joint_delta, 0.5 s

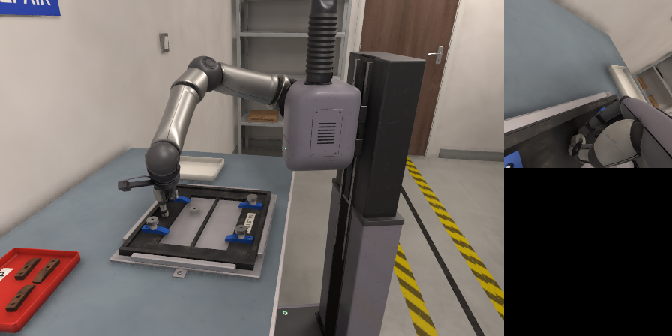R joints 111 -10 57 81 107 94 -19, 440 67 22, 0 0 -100, 16 -99 0, 5, tips 13 26 105, 13 51 106, 6 36 62, -8 34 55. Torso joints 706. Base. Camera 289 825 458, -8 -91 -40, -100 9 0

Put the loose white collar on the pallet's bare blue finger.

R509504506504505506498495t501508497i501492497m500500495r500500497 B500500500
